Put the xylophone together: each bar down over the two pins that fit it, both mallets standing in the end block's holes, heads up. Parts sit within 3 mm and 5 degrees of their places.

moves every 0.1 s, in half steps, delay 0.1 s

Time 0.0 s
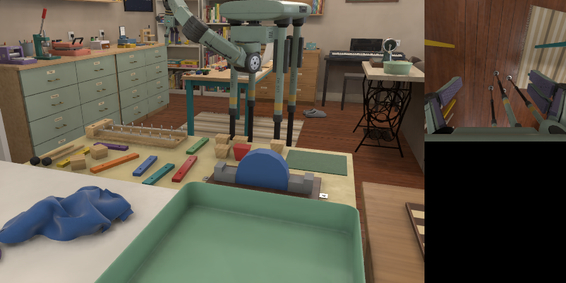C520 R443537742493599511521491597120e481515662

hold
R504502485501496502500
R508508461500490504500
R514514432501484506500
R520518409499478507500
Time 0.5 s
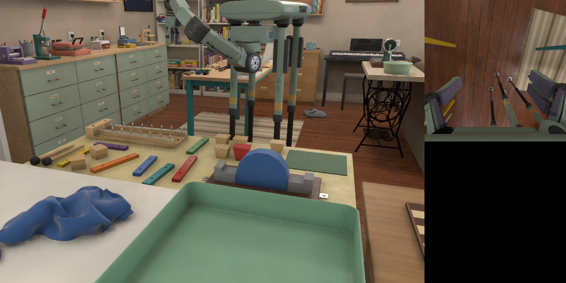C520 R444538737490599510517491598120e483516658

R523518397499476507500
R525520392499474507500e574532422
R525520392497474508500e576536427
R525520392497474508500e598516435
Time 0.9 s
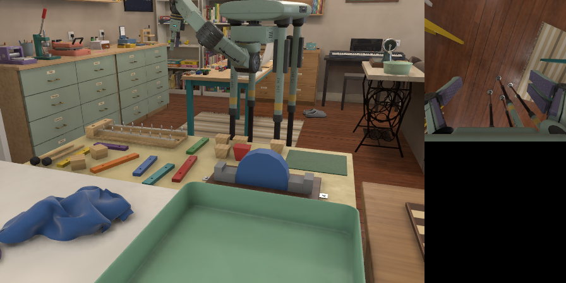C520 R449542715483598508499492600120e497521642

R525520393497474508500e613504443
R525520393495472509500
R524522394495474509500e609514460
R523522392495474509500e614508471
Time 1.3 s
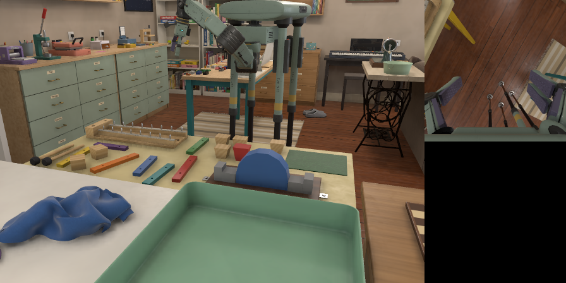C520 R455546692475597501480493598120e519525629

R525520392494474507500
R526520391494472507500e598522483
R525520393494474507500e603508494
R525520392494474507500e599508500
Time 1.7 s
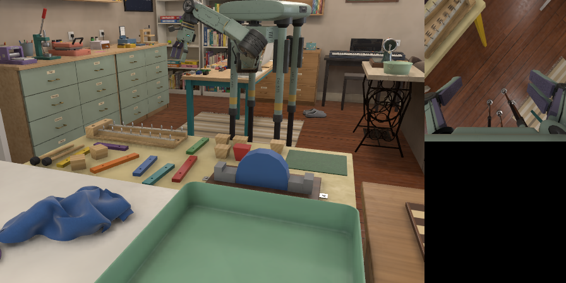C520 R460551670470595493462495592120e542529624

R525520392493472508500
R524522390493472508500
R525520392493472508500
R526520391492474506500
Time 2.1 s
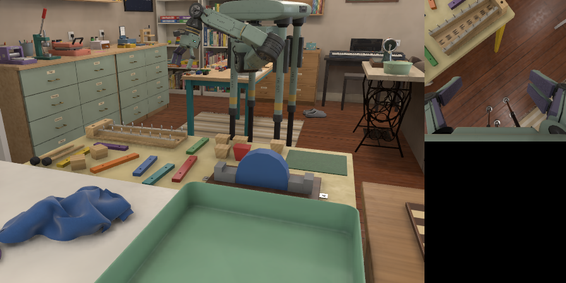C520 R466555647467593483445496583120e561533624

R526520391492474506500
R525520392492472506500
R525520389492472506500
R526520391489472505500e532522507
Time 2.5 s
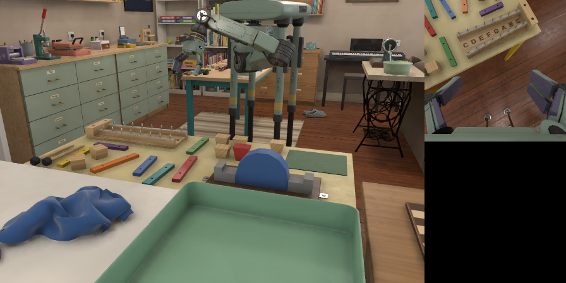C520 R471560623467590472430497571120e573538626

R525520389489472505500
R523520392491472504500
R525520392491472504500
R525520392489474505500
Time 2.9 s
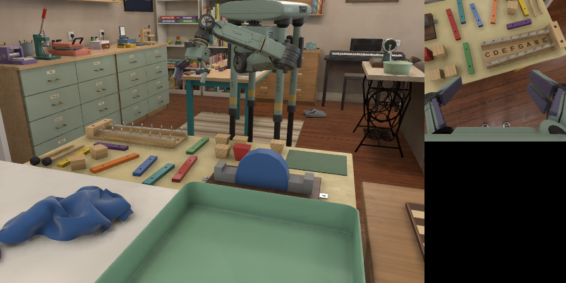C520 R477564600472587460417498556120e579542627

R524520394489474505500
R523520397490474502500
R518516415492478502500
R513512434492484502500
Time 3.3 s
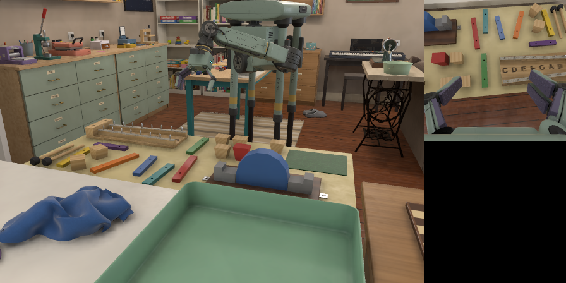C520 R483568578478584450408500539120e580545627

R506506462494490501500
R501502484
hold
hold
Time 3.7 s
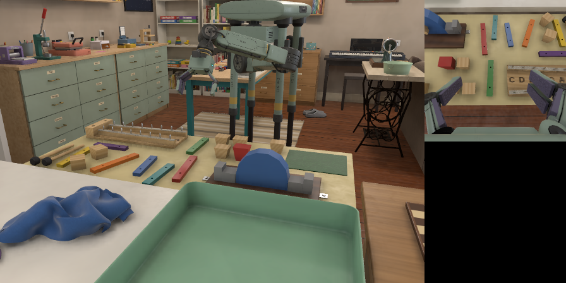C520 R484570571481582446406500534120e579545627

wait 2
R505514502500500500460
R511530506501500502460
R517550508501502502460
R519562509502502499460
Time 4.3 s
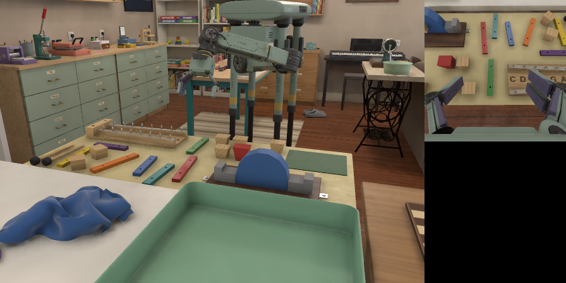C520 R485572572481582446406500534114e581547627

R523572507502502499460
R519574502502502499460
R513574494502502499460
R504566485502500499461
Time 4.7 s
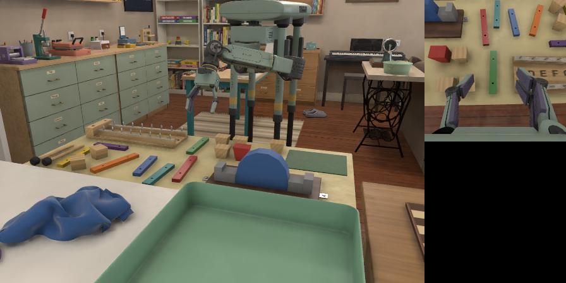C520 R489587573480583447406500535079e587555629

R498560477
R493552475
R493540479
R493526485
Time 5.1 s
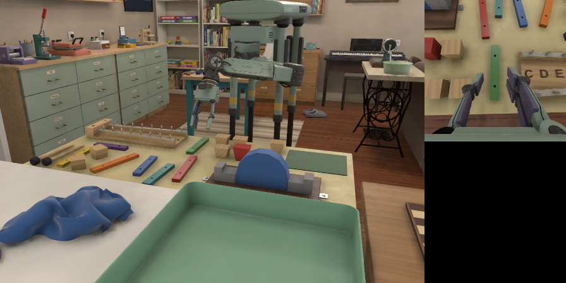C520 R489600569481583448406500535042e586562629

R497514493
hold
hold
R500498500
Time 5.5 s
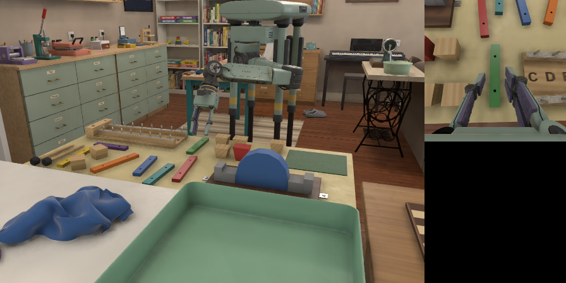C520 R488604567480583448406500535040e585564629

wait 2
R498512490
R493526481498502501500
R493532479
R494528483500500500500
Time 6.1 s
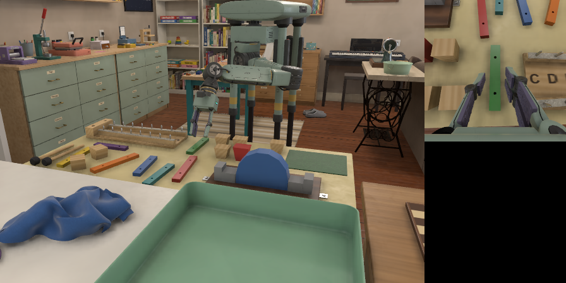C520 R488606565480583448406500535040e584565628

R494524487
R497516488500500500476
R497508495
R499504498
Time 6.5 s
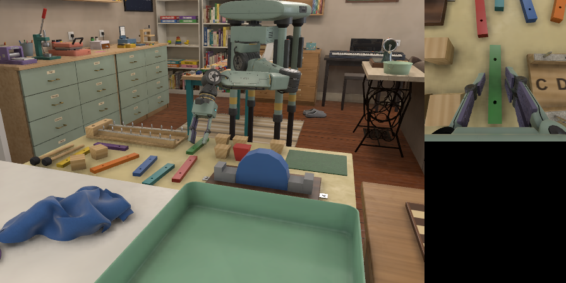C520 R487611562480583448407500536040e582567628

hold
hold
hold
hold
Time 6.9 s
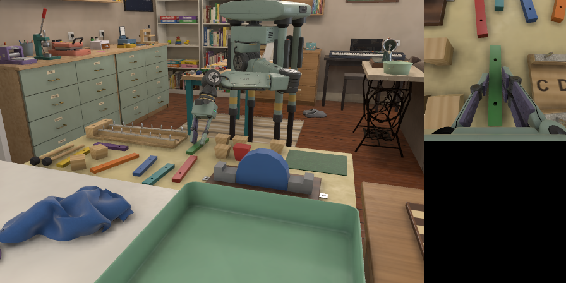C520 R486611561480583448407500536025e582568628

hold
R500476500
R500448500
R500418500
R498402501
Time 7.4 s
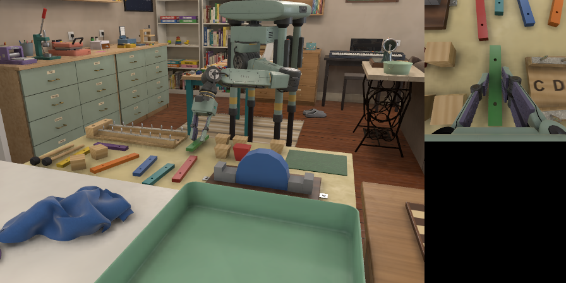C520 R487606561480583447407500536025e582565627

R488396503
R471402509
R439436522
R414470533500498500500
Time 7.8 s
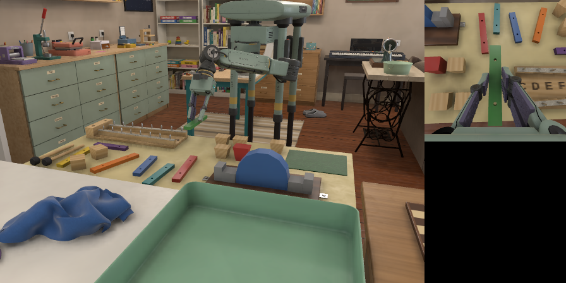C520 R484586562480583448407499536025e579554626

R399492538
R395498540e408492479
R397500539500498500500e404494483
R397502539
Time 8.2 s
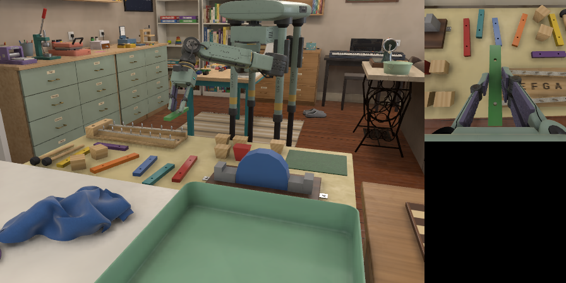C520 R464582570480583448406500535025e562550621

R395500540
R397500539500500500500
R403506538
R409514536500500500500
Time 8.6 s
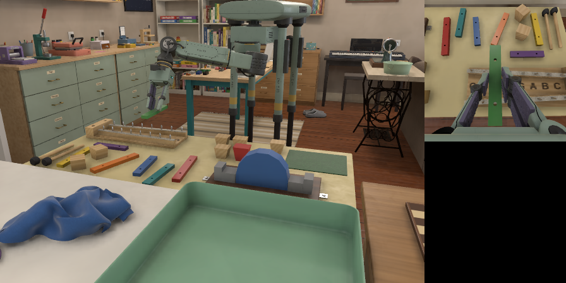C520 R442582578481583448406500534025e542548620

R429520528
R453520517
R477514508
hold
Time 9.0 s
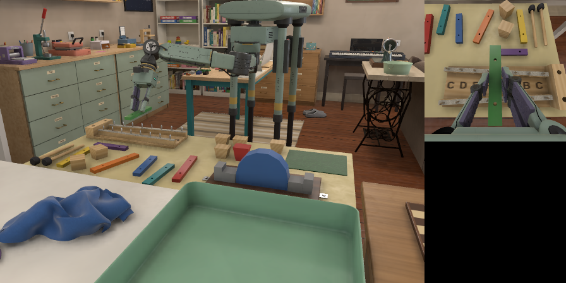C520 R427586584482583448406500534025e527548621

hold
hold
R530502497
R556510496
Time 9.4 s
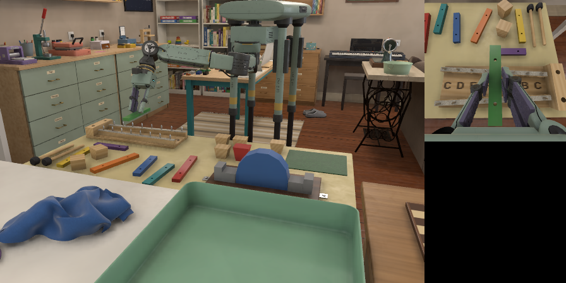C520 R426586584481583448406500534025e527549621

R548542495
R517574499500500500500
R500572500
R500544500
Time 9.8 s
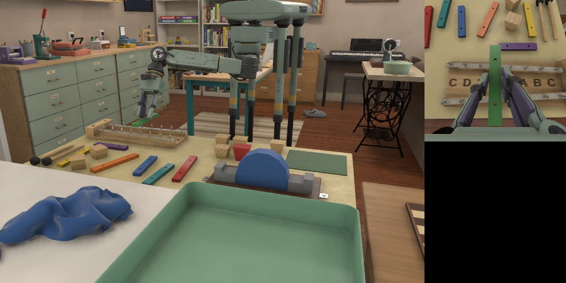C520 R434595583481583448406500534025e535553620

R503524501
R500522500500500500510
R500514500500500500506
R500508500
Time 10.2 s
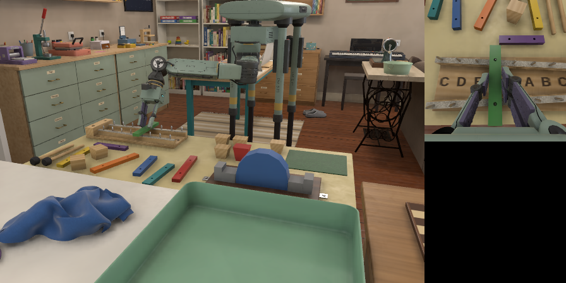C520 R434602583481583448406500534026e536557619

hold
hold
hold
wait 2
R500474500
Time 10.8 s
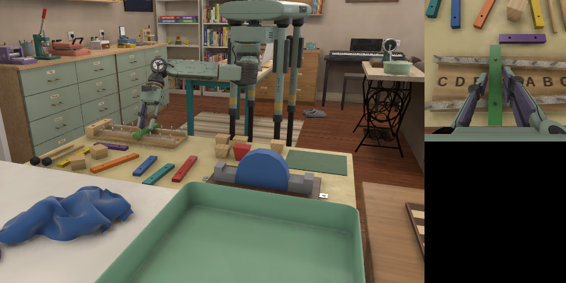C520 R434603583481583448406500534031e536557619

R502448499
R517426494500498500500
R537424485500494500500
R553444477500482500500
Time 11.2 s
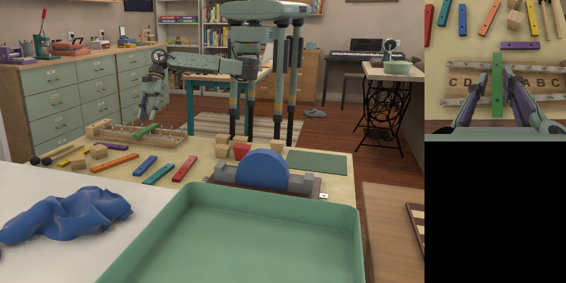C520 R436592582481583447406500533031e536553619

R566470471500470500500
R579486466500464500500
R595486458500460500503
R603486456499460498500
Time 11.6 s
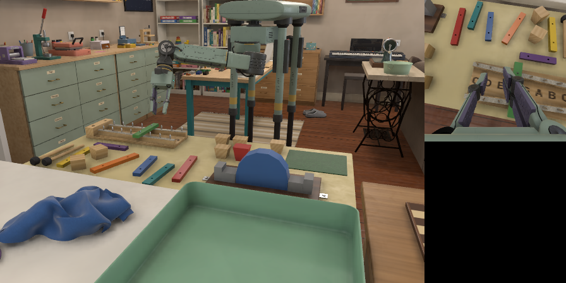C520 R451585576493583444401499512031e543548619

R603488456499460498500e547498502
R601488457500462500500
R601486457500462500500
R604486458499460498500e542474509
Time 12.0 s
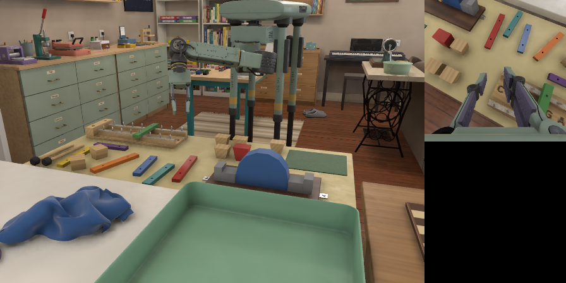C520 R473582567509583444401499484034e554547620

R602486459499460498500e538464511
R601486457499462498500e536468512
R605486456502460499503e534458515
R602486459500462500500e528466513
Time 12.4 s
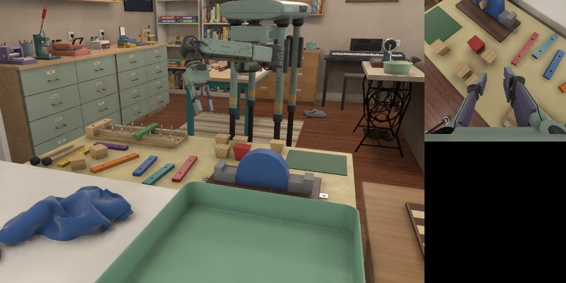C520 R495579558524582449410500457034e563541622

R604482458499460498500e526476512
R602486459499462498500
R603486456500462500500
R602486459500462500500
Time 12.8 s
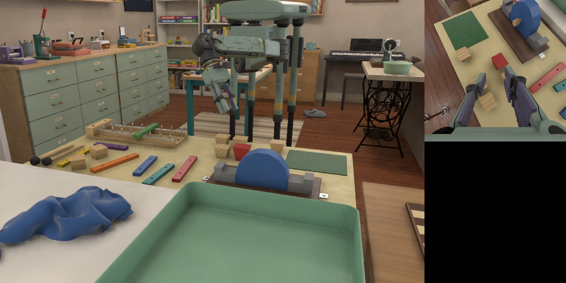C520 R517576549538582458426500433037e568536625

R602486459499460498500
R600486460499462498500
R599486461499464498503
R599486461499464498500
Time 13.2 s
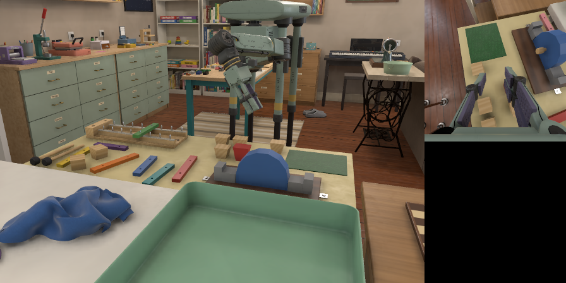C520 R539573541548583471448500415037e569535625

R591488462499466498500
R572490469497472499500
R550492479497480499500
R524496489
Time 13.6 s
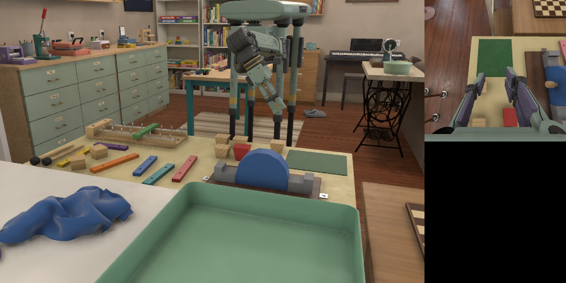C520 R557571534554582483469500405040e565535624

R507500497499498498500
hold
hold
hold
